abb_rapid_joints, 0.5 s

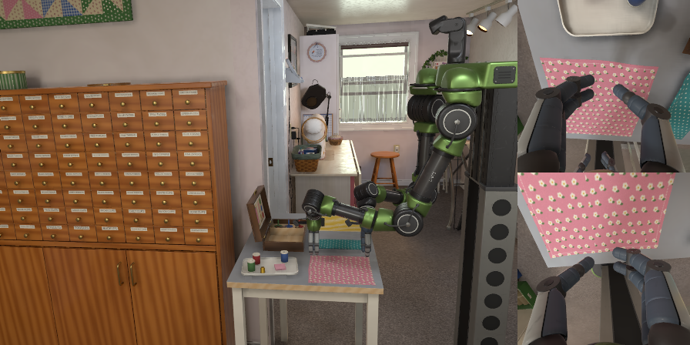R joints -40 -5 113 30 -81 132, 343 65 882, 0 0 -100, 0 -100 0, 26, tips 0 -22 145, 12 21 147, -12 21 147. L joints -10 15 89 40 -94 106, 551 65 883, 1 0 -100, 0 -100 0, 26, tips 0 22 145, 12 -21 146, -12 -21 147. Torso joints 673. Base. Camera 483 1695 1595, 17 -96 -23, -99 -16 -4
T_ROB_R: MoveAbsJ [-39.7,-5.4,113.1,30.2,-81.0,131.9], vmax, fine, tool0;
T_ROB_R: g_MoveTo 26.3;
T_ROB_R: Set_thumb [0.0,-22.4,145.3];
T_ROB_R: Set_index [11.5,20.9,146.7];
T_ROB_R: Set_middle [-11.5,21.2,146.7];
T_ROB_L: MoveAbsJ [-9.9,15.0,88.8,39.5,-93.8,106.1], vmax, fine, tool0;
T_ROB_L: g_MoveTo 26.5;
T_ROB_L: Set_thumb [0.0,22.4,145.5];
T_ROB_L: Set_index [11.5,-21.3,146.4];
T_ROB_L: Set_middle [-11.5,-21.1,146.8];
Set_torso [672.7];
Set_base [0.0,0.0,0.0];

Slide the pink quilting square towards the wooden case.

T_ROB_R: MoveAbsJ [-39.7,-5.3,113.0,30.2,-80.9,132.0], vmax, fine, tool0;
T_ROB_R: g_MoveTo 27.0;
T_ROB_R: Set_thumb [0.0,-23.2,145.4];
T_ROB_R: Set_index [11.5,20.8,146.6];
T_ROB_R: Set_middle [-11.5,21.8,146.7];
T_ROB_L: MoveAbsJ [-9.8,14.9,88.8,39.5,-93.8,106.1], vmax, fine, tool0;
T_ROB_L: g_MoveTo 26.7;
T_ROB_L: Set_thumb [0.0,23.2,145.3];
T_ROB_L: Set_index [11.5,-22.2,146.5];
T_ROB_L: Set_middle [-11.5,-21.0,146.9];
Set_base [0.0,0.7,0.0];
